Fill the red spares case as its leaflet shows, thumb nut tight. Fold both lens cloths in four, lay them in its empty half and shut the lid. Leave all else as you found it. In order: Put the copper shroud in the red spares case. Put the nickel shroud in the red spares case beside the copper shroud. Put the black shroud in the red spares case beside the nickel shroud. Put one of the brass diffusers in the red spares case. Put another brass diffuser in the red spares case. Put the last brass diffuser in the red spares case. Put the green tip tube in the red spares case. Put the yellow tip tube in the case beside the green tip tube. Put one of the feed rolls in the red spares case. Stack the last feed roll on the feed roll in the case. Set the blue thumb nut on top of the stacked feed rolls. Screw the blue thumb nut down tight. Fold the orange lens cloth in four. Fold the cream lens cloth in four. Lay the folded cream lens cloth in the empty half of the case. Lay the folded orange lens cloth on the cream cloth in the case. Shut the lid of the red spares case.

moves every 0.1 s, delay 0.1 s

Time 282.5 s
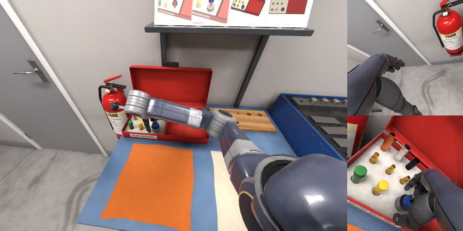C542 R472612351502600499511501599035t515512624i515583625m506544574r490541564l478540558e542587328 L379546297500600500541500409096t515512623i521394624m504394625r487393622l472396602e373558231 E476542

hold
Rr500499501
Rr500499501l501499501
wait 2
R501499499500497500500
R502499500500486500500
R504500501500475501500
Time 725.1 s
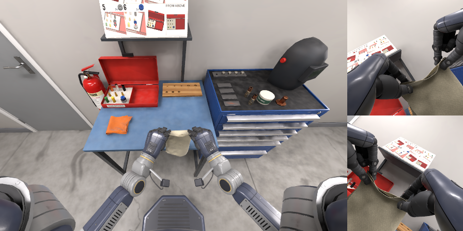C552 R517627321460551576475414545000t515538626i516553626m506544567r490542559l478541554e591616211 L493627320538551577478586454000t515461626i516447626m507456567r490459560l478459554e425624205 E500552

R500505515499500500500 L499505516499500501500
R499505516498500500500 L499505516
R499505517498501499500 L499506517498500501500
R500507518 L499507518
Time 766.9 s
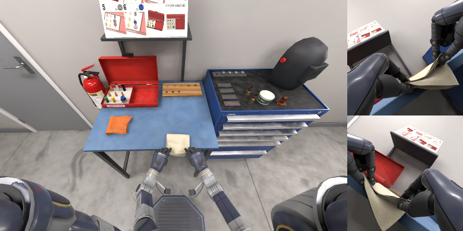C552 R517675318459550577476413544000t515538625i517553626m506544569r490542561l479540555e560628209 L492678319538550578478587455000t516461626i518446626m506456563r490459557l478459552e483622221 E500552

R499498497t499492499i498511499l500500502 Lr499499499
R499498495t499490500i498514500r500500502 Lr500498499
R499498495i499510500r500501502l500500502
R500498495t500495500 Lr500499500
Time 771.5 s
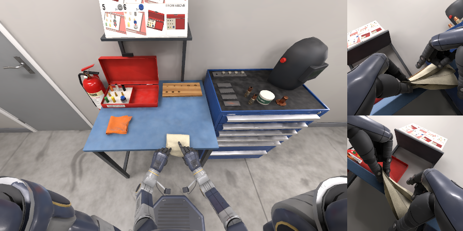C552 R510684322459550577476413544068t515490624i515602625m506544574r490540566l479539559e556632218 L492678319538550578478587455000t515461626i517446626m506455563r490457556l478458551e483622221 E500552

R500499505
R500499505
R500499505
R500499503t500503501i500499500
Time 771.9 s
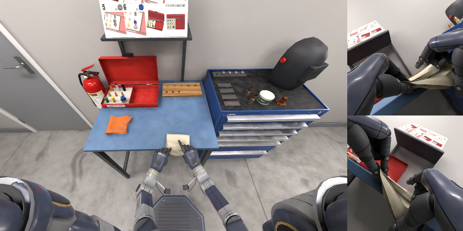C552 R510684324459550577476413544068t515490624i515602625m506544574r490540566l479539559e556632220 L492678319538550578478587455000t515461626i517446626m506455563r490457556l478458551e483622221 E500552

R501498500
R501497498
R501496497
R502496496t500504500i500500499
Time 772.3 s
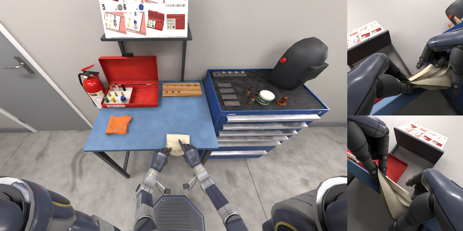C552 R510683325459550576476413544063t515492624i515597626m506544574r490540566l479539559e556632220 L492678319538550578478587455000t515461626i517446626m506455563r490457556l478458551e483622221 E500552

R502497495i500501499
R502498495t500503500
R502498495
R502498494t500501500
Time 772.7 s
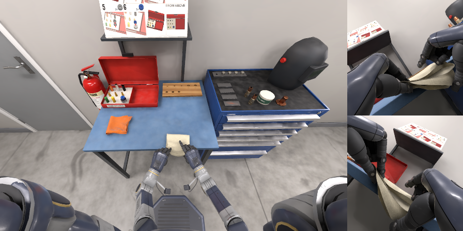C552 R511682324459550576476413544057t515496625i515593627m506544574r490540566l479539559e556631218 L492678319538550578478587455000t515461626i517446626m506455563r490457556l478458551e483622221 E500552

R502497494t500502500i500502498
R502497495t500504500i500508498
R501498495t500504500
R501498495t500503500i500506499
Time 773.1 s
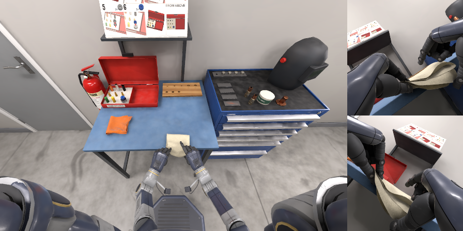C552 R512681321459550576476413544056t515499625i515596626m506544574r490540566l479539559e557631216 L492678319538550578478587455000t515461626i517446626m506455563r490457556l478458551e483622221 E500552

R502498495t500503500
R502498495t500503500
R502497495t500505500
R502497495t500510500
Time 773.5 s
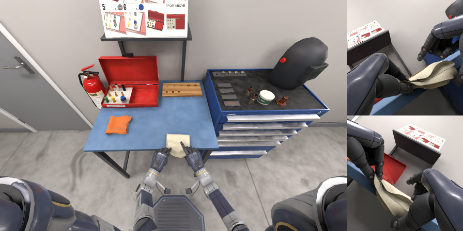C552 R513680319459550576476413544054t515503625i515602625m506544574r490540566l479539559e557630213 L492678319538550578478587455000t515461626i517446626m506455563r490457556l478458551e483622221 E500552

R502497496t500501500i500496501r500500499
R501497496i500499500r500500499
R501497496t500502499i500492500r500499500
R502497496t500502500i500489500r500500501
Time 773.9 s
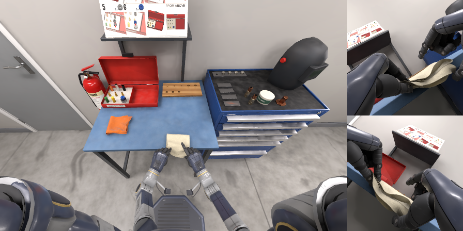C552 R514679318459550577476413544049t515507625i515599626m506544574r490540566l479539559e558629212 L492678319538550578478587455000t515461626i517446626m506455563r490457556l478458551e483622221 E500552

R502497496t500504500i500489500
R501497497t500510500i500489500
R501497498i500489500
R501497498t500509500i500489500r500500499
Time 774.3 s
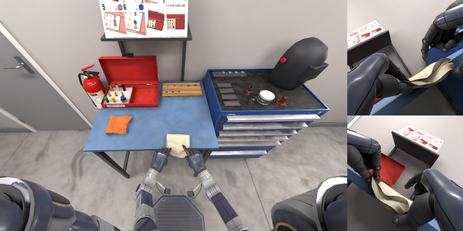C552 R515678317459550577476413544038t515512625i515586626m506544574r490540567l479539559e558628210 L492678319538550578478587455000t515461626i517446626m506455563r490457556l478458551e483622221 E500552

R501497497t500501500i500490500
R501497497t500501500i500495500
R501497498t500498500i500499500
R501497499t500504499i500495499m500500499
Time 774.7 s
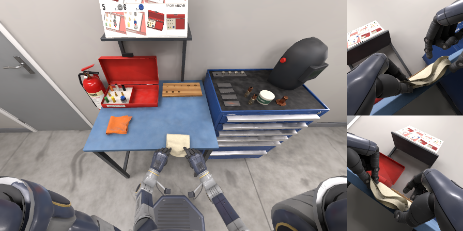C552 R516677316459550576476413544025t515519625i515574626m506544574r490540566l479539559e559628208 L492678319538550578478587455000t515461626i517446626m506455563r490457556l478458551e483622221 E500552

R500499499t499500500i500499500m500499500
Rt500504499i500495499m500500499
Rt500500501i499500500m500500501
Rt500505499i500496499m500500499
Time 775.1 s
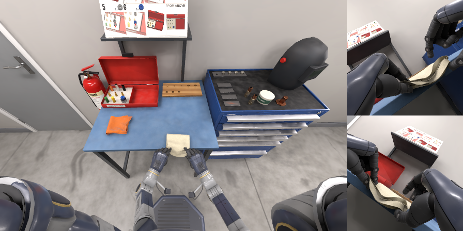C552 R516676316459550576476413544021t515521624i515571625m506543574r490540566l479539559e559627208 L492678319538550578478587455000t515461626i517446626m506455563r490457556l478458551e483622221 E500552

Rt500500501i500502500m500500501
R501499498
R502498497
R503498496
R504499496t500500499
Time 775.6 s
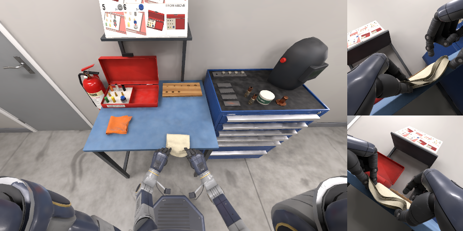C552 R517676315459550577476413544021t515521625i515572625m506543575r490540566l479539559e559627207 L492678319538550578478587455000t515461626i517446626m506455563r490457556l478458551e483622221 E500552

R504499496
R503498497
R502498497
R502498497
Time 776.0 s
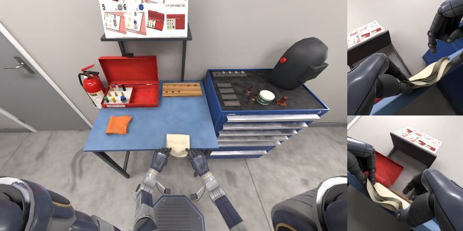C552 R518675314459550577476413544021t515521624i515572625m506543575r490540566l479539559e560626206 L492678319538550578478587455000t515461626i517446626m506455563r490457556l478458551e483622221 E500552

R502498498
hold
hold
hold
R498501498t500497500i500503500
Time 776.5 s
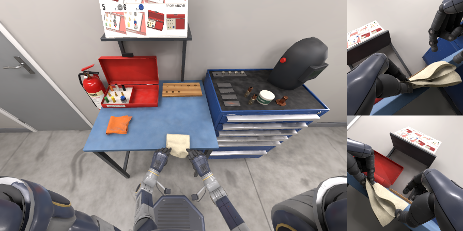C552 R519675313459550576476413544021t515521624i515572625m506543575r490540566l479539559e560626205 L492678319538550578478587455000t515461626i517446626m506455563r490457556l478458551e483622221 E500552

R497502496t500490500i500510500
R496502495
R496502494
R497502494
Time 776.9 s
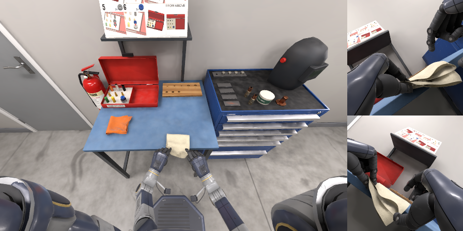C552 R518676311459550577476413544035t515512624i515582625m506543575r490540566l479539559e560626205 L492678319538550578478587455000t515461626i517446626m506455563r490457556l478458551e483622221 E500552

R497502495t500497500i500502500
R496504498t500489500i500511500
R495505500t500487500i500513500
R494505501i500510500
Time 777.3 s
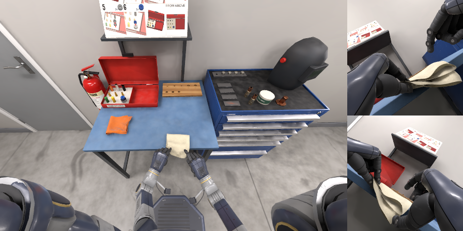C552 R516677310459550577476413544045t515505624i515589625m506543575r490540566l479539559e560626205 L492678319538550578478587455000t515461626i517446626m506455563r490457556l478458551e483622221 E500552

R494506500
R495506500
R495505500
R495505500
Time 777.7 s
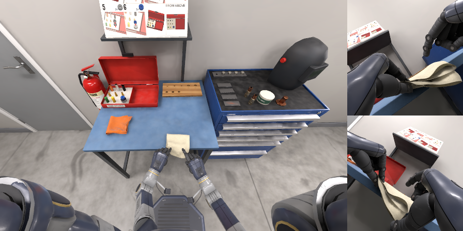C552 R514680311459550577476413544056t515498624i515595625m506543575r490540566l479539559e558627207 L492678319538550578478587455000t515461626i517446626m506455563r490457556l478458551e483622221 E500552

R495505501t500498500i500502500
R495504504t500490499i500509499
R495501507
R495500508i500506499
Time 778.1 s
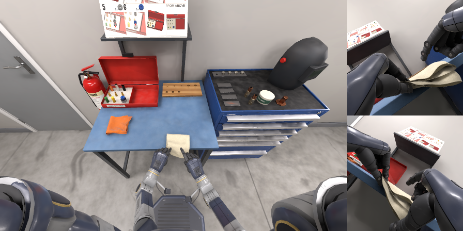C552 R512682312459550577476413544065t515492624i515602625m506543575r490540566l479539559e558628209 L492678319538550578478587455000t515461626i517446626m506455563r490457556l478458551e483622221 E500552

R495500508
R495500508
R495501508
R496501509
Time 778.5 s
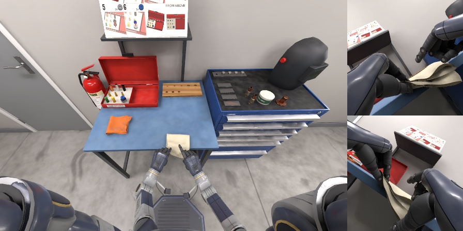C552 R510682316459550577476413544071t515488623i515605624m506543575r490540566l479539559e557629212 L492678319538550578478587455000t515461626i517446626m506455563r490457556l478458551e483622221 E500552

R497500511
R498499512
R498499511
R499500506
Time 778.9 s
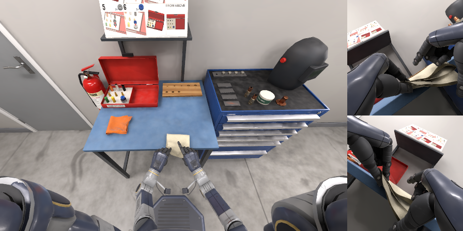C552 R509682321459550577476413544071t515488623i515605624m506543575r490540566l479539559e556631216 L492678319538550578478587455000t515461626i517446626m506455563r490457556l478458551e483622221 E500552

hold
hold
hold
R499498502
R499498505
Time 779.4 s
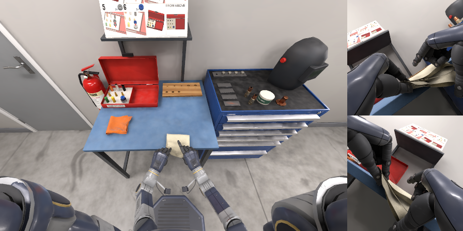C552 R509682322459550576476413544071t515488623i515605624m506543575r490540566l479539559e556631217 L492678319538550578478587455000t515461626i517446626m506455563r490457556l478458551e483622221 E500552

R500498506
R500498505t500507501i500497501
R501497501i500496501
R502497497i500496501
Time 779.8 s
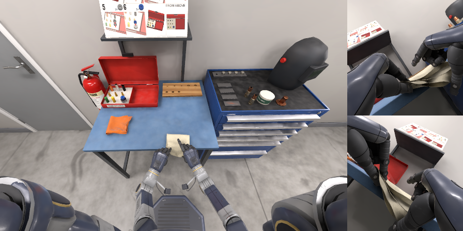C552 R509681325459550576476413544066t515492624i515604624m506543575r490540566l479539559e556632219 L492678319538550578478587455000t515461626i517446626m506455563r490457556l478458551e483622220 E500552

R502498495t500504501i500496501
R502498495t500501500
R502497495i500498500
R502497496t500504500i500496500
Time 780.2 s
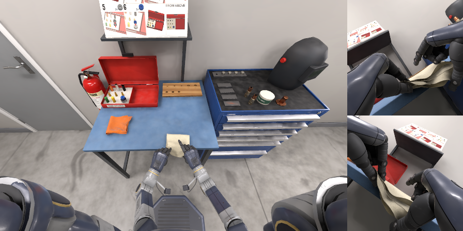C552 R510681323459550576476413544060t515496624i515599626m506543575r490540566l479539559e556631217 L492678319538550578478587455000t515461626i517446626m506455563r490457556l478458551e483622221 E500552

R502498496t500506500i500490500
R502498496t500506500i500495500
R502497497t500505500i500496500
R502497497
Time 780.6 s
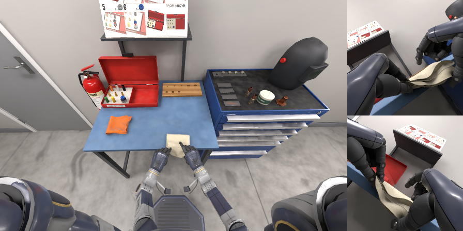C552 R511680322459550576476413544050t515502624i515591626m506543575r490540566l479539559e556630215 L492678319538550578478587455000t515461626i517446626m506455563r490457556l478458551e483622221 E500552

R502498497t500507500i500494500m500500498r500500499l500500499
R502498497t500502500i499500500m500500499r499500500l499500500
R502497497t500506500i500495500m500500499r500500499l500500499
R501497496t500503500i500497500m500500501r500500501l500500501
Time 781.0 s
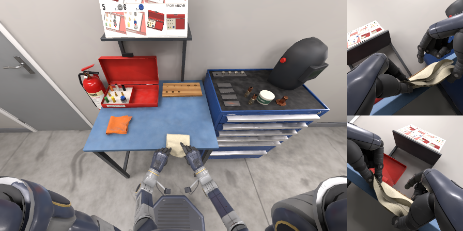C552 R512678321459550576476413544043t515507624i515588626m506543573r490540565l478539559e557630213 L492678319538550578478587455000t515461626i517446626m506455563r490457556l478458551e483622221 E500552

R501498497t500510500i500490500
R502498497t500504500i500491500
R502497498t500503500i500496500
R501496498t500502500i500497500
